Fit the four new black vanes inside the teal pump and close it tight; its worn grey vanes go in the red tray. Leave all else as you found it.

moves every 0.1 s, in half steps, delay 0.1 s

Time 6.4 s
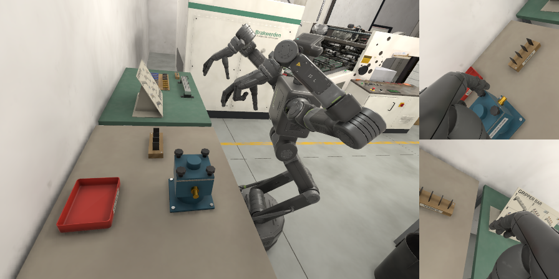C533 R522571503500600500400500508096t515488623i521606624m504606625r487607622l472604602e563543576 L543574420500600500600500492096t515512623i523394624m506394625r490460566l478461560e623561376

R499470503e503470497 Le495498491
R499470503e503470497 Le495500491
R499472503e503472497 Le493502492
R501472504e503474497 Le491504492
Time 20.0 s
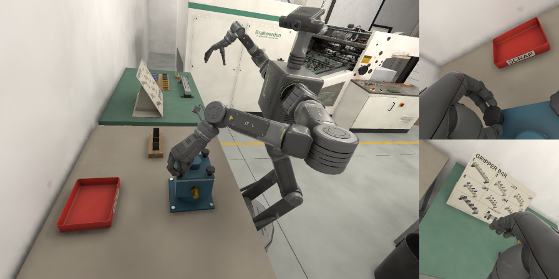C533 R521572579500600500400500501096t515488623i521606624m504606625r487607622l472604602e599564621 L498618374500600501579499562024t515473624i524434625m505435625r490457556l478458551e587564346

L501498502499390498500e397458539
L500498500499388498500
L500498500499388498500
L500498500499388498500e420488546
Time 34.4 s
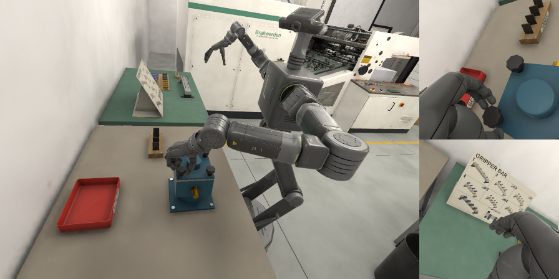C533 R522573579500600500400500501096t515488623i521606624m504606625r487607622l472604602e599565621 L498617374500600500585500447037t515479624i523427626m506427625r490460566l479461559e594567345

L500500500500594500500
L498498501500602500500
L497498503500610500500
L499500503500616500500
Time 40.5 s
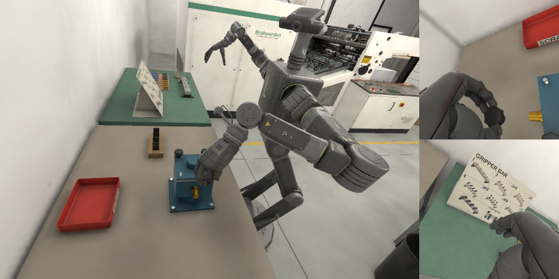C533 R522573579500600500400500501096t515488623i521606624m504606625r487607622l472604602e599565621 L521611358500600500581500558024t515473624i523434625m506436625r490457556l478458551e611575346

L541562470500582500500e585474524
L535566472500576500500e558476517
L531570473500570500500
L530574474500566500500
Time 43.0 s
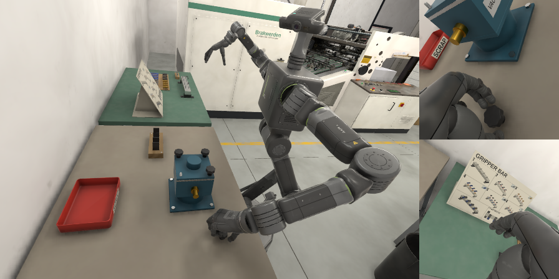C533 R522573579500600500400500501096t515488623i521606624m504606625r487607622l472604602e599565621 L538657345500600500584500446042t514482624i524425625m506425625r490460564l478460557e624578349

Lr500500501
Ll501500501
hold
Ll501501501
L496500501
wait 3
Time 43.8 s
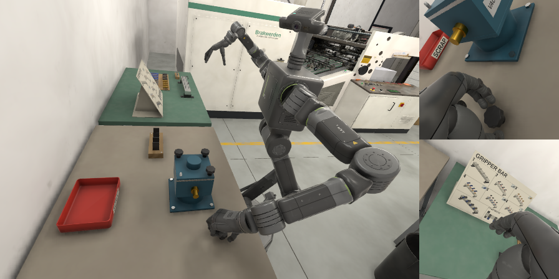C533 R522573579500600500400500501096t515488623i521606624m504606625r487607622l472604602e599565621 L538657345500600500584500446042t514482624i524425625m506425625r490460566l479461560e624578349

L499486503
L499470503
L495446506500508500500
L493422511500522500500
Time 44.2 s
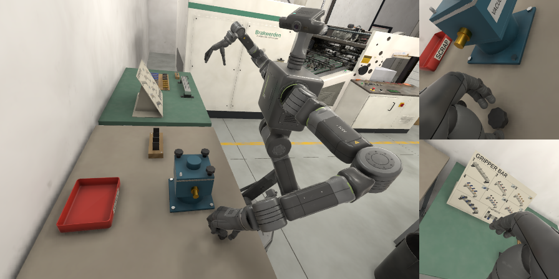C533 R522572579500600500400500501096t515488623i521606624m504606625r487607622l472604602e599565621 L538653345500600500584500446042t514482624i524425625m506425625r490460566l479461560e625578350

L488406523499544498500t501494500i500502500m500503500l500500499
L482396535501566497500t501499500i500501500m500501500l500499500e456492487
L476392543502586499500t501493499i500503500m500504499r500500499l500500499e431486482
L475394548500598500500t500502500i500499500m500499500r500500501l500500501e410474480
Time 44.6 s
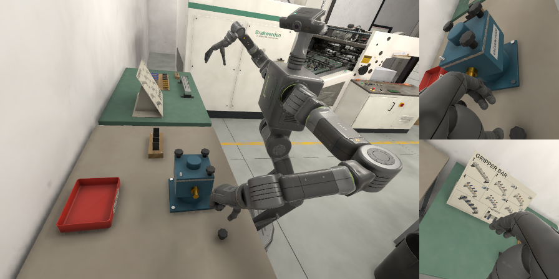C533 R522572579500600500400500501096t515488623i521606624m504606625r487607622l472604602e599564621 L536632351500600500558500418038t515479624i523427625m506427625r490460566l479461559e622576348

L474402552499604498500
L474412552499604498500
L474436552501606497500
L475460554501606497500r500500499l500500499
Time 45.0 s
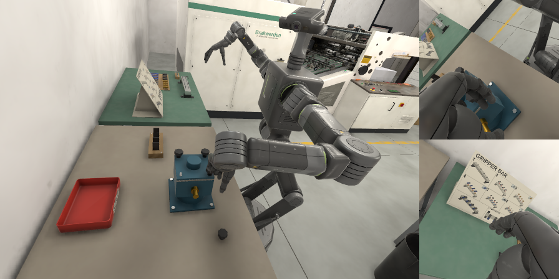C533 R522573579500600500400500501096t515488623i521606624m504606625r487607622l472604602e599565621 L531612361499600500485500401040t515480624i524426625m506426625r490460567l479461560e601569345

L475482554499604498500
L474494552500604500500e404470522
L476500550500600500500e418462526
L479498546500592500500e427452529
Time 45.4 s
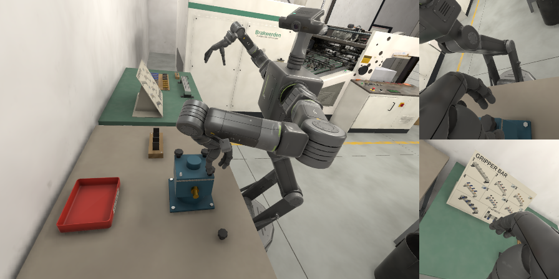C533 R521573579500600500400500501096t515488623i521606624m504606625r487607622l472604602e599565621 L525609372500600500419500441040t515481624i524426625m506426625r490460566l479461559e579562348

L484498536500572500500e445460526
L489500524500550500500e464470520
L495508512500526500500
L499512503500510500500
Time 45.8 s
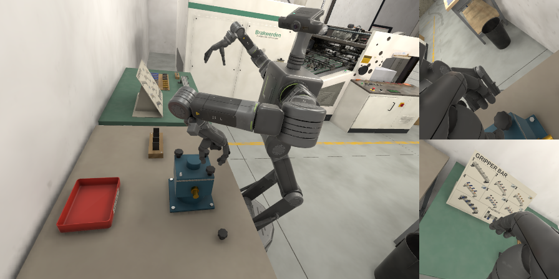C533 R521573580500600500400500501096t515488623i521606624m504606625r487607622l472604602e599565621 L522609379500600500401500485040t515481624i524426625m506426625r490460566l478461559e567554353

L502510499
hold
hold
hold
L500510500
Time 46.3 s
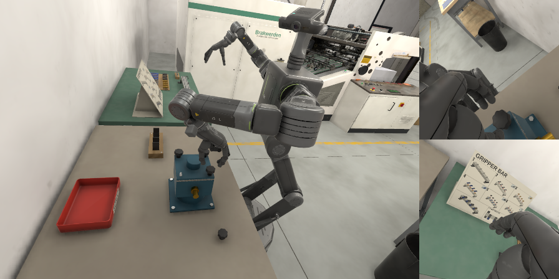C533 R521573579500600500400500501096t515488623i521606624m504606625r487607622l472604602e599565621 L522611379500600500401500487040t515481624i524426625m506426625r490460566l479461559e567554354

L500522500
L500526500502500499500
L500524500
L500518500
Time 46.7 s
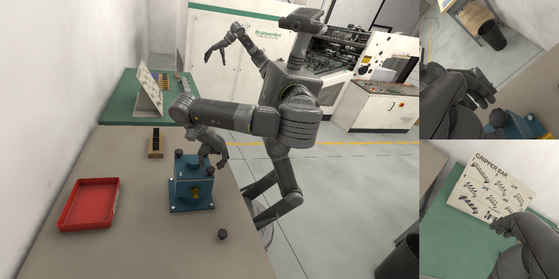C533 R521573580500600500400500501096t515488623i521606624m504606625r487607622l472604602e599565621 L522615380500600500401500487040t515481624i524426625m506426625r490460566l478461559e566555354

L500512500
L500506500
hold
hold
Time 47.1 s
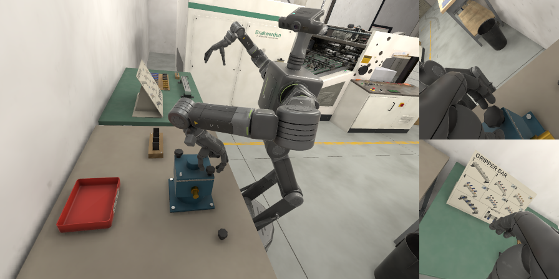C533 R521573580500600500400500501096t515488623i521606624m504606625r487607622l472604602e599565621 L522618380500600501401500487040t515481624i524426625m506426625r490460566l478461559e566556354

Lt500497500i500502500m500502500
Lt500495500i500504500m500505500
L500500500i500504500
Lt500496500i500504500m500505500
Lt500497500i500504500m500505500
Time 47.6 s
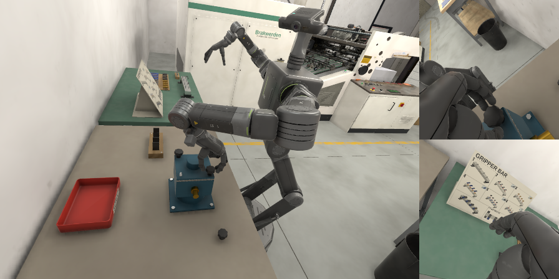C533 R521573580500600500400500501096t515488623i521606624m504606625r487607622l472604602e599565621 L522618380500600501401500487032t515477624i524429625m506430625r490460566l478461559e566556354

Lt500497500i500504500m501505500
Lt500496500i500504500m501500500
Lt500495499i500502500m500503499
Lt501482495i499508498m499509496r500500498l500500498
Lt502475492i498511497m499513495r500500497l501500497
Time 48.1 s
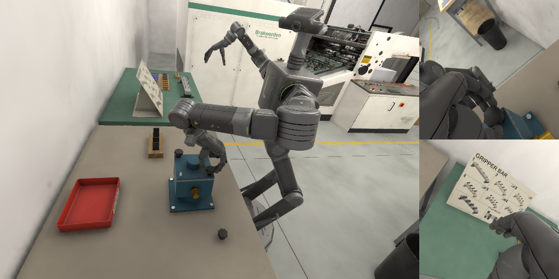C533 R521573580500600500400500501096t515488623i521606624m504606625r487607622l472604602e599565621 L522618380500600500401500487026t515474624i524433626m506433625r490460566l478461559e566556354

Lt502477492r500500497
Lt503476492i499512496m500513495r500500497l501499497
R500498500 Lr500500497
Lr500500497l500499498
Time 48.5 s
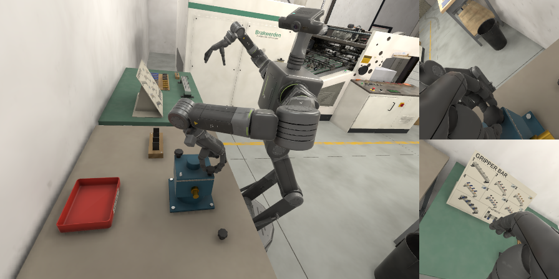C533 R521573580500600500400500501096t515488623i521606624m504606625r487607622l472604602e599565621 L522618380500600501401500487023t515472624i524434625m506435625r490460562l479460555e566556354

L500498500500498500500r500500497l500500498
L499498498500488500500
L501498497500476500500r500499498l500499498
L502498499500466500500
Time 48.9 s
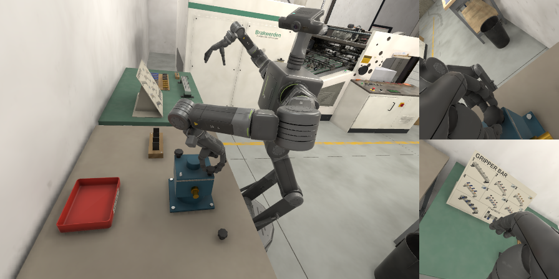C533 R521573580500600500400500501096t515488623i521606624m504606625r487607622l472604602e599565621 L522618380500600500402500481023t515472624i524434625m506435625r490460559l479460553e566556353

L500500500500458500500t504473490i497513496m499514494r500499498
L500500500500446500500t504474491i497512496m499514495l500499499e524500490
L502498499500436500500t503476492i498512497m499513495r499499499
L502498499500426500500t503473490i498513496m500514495
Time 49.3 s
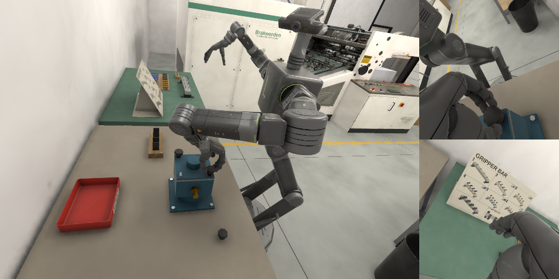C533 R521573580500600500400500501096t515488623i521606624m504606625r487607622l472604602e599565621 L522618380500600500414500448023t515472624i523434625m506435625r490459557l478458551e570557352

L500500500500416500500t503474491m500513495r499498499
L500500500501414502500t504471489i498514495m500514494
L502498499501420502500t504468487i498516495m500516493
L500498500502448499500t505466486i498517494m500517492
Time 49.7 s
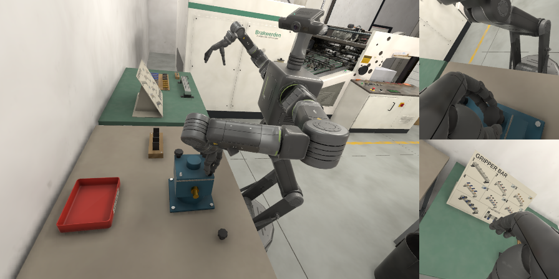C533 R521572579500600500400500501096t515488623i521606624m504606625r487607622l472604602e599565621 L522618379499600500460500408023t515472624i524434625m506435625r490457556l478458551e582562347

hold
L501500502500498500500
Lt505473490i497513496m498514494
Lt504474491i498512497m498513495
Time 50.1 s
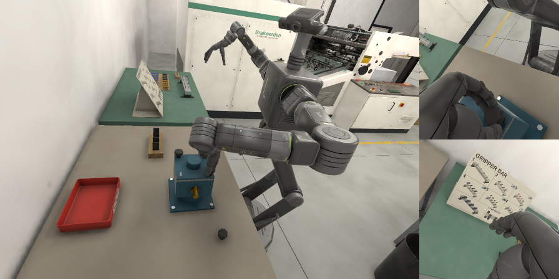C533 R521572579500600500400500501096t515488623i521606624m504606625r487607622l472604602e599565621 L522618379500600501475501403023t515472624i524435625m507435625r490457556l478458551e587564346

L500498500500494500500t505471489i498513496m499514494
L500500500500456500500i498514495
L501500502500414500500t504476491i498512496m500512495
L503500501500392500500t503481494i498509497m500509496l500500499
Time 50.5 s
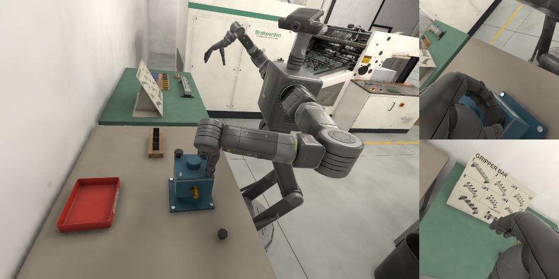C533 R521573580500600500400500501096t515488623i521606624m504606625r487607622l472604602e599565621 L522618379500600500496500400023t516472624i524434625m506435625r490457556l478458551e591566346

L502500499500390500500t503479493m500510496e598552505
L501500502500392500500t504478493i498510497
L501500502500394500500i498511497m499512496
L501498502500400500500e561528512
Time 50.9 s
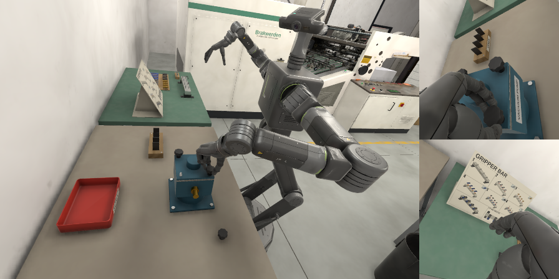C533 R522572579500600500400500501096t515488623i521606624m504606625r487607622l472604602e599564621 L523618379500600500570500429024t515472624i524434625m506434625r489457556l478458550e610576346

L499498503500406500500l501500501
L499500503500408500500t504479494
L499500503498408501500e496498499
L499500503498408501500
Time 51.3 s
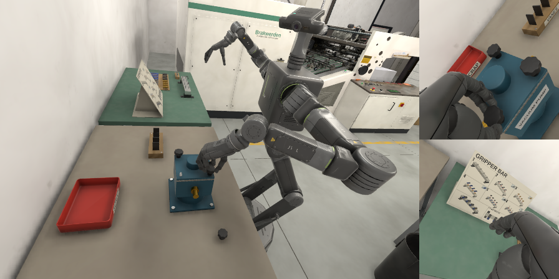C533 R522572579500600500400500501096t515488623i521606624m504606625r487607622l472604602e599564621 L523618379500600500600500491023t516472624i523434625m505435625r489457556l478458551e619578348

L499500503500406500500
L499500503499404498500
L496500501499398498500
L496500501499394498500t502480494m500511496
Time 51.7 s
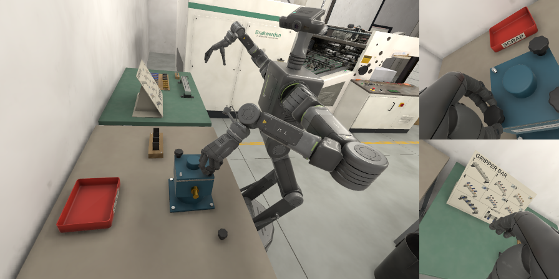C533 R522572579500600500400500501096t515488623i521606624m504606625r487607622l472604602e599564621 L523618379500600501582500558023t516472624i524433625m505435625r489457556l478458551e609574346

L496500501497390499500
L496500501497388499500
L496500501497388499500e384458530
L498500501499394498500t502482495i499509498m500509497
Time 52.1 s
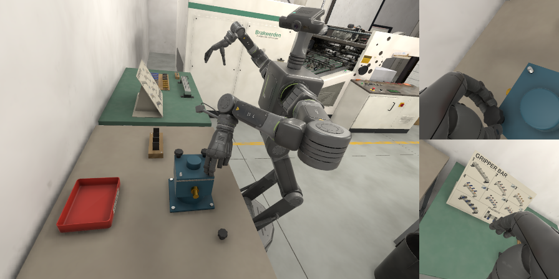C533 R522573580500600500400500501096t515488623i521606624m504606625r487607622l472604602e599564621 L523618380499600501514500599023t515473624i523434625m505435625r489457556l478458551e583562347

L497498499499422498500t501492498i500504499m500504499e441474525
L497498499499460498500t501500500i500499500m500499500
L497500499499490498500t501501500
L498500501499508498500t501501500i499498500m500499500
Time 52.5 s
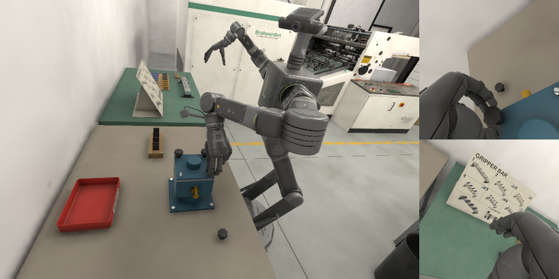C533 R521573580500600500400500501096t515488623i521606624m504606625r487607622l472604602e599565621 L523618380500600500467500594026t514474625i524433625m505434626r489457556l478458551e570557352

L500500500500548500500t501502500i500498500m500498500
L499500498500590500500t501504500i500495500m500495500r500500501
L499498498500612500500t500504500i500495500m500494499r500500503l500500503
L502498499500618500500i500498500m501496500r500502506l501502505
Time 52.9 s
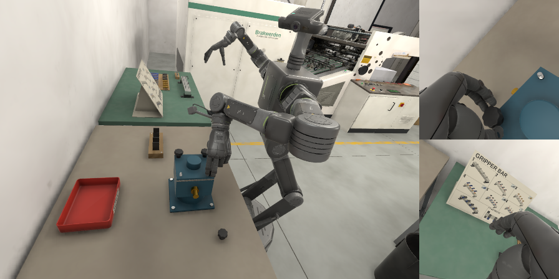C533 R521573580500600500400500501096t515488623i521606624m504606625r487607622l472604602e599565621 L522618380501600500513500599033t516477624i524429625m505430626r490457557l478458551e576559349

L503500501500618500500m501499500r500501503l501503504
L501500502501616502500r500502505l501502504
L498498501501608502500l500501504e625542505
L497498499501600502500r500502503l500500503
